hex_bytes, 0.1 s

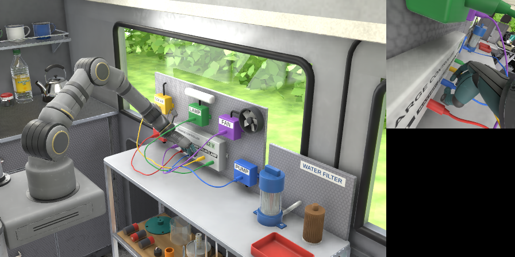R -14 688 1474, 37 88 30, 62 0 -78, 10, tips 14 23 90, 14 56 91, 6 36 57. Base. Camera 747, 0 37 93, 100 1 0

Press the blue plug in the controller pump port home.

7F68027C4800800800DD7800800800800800800800802810800800800
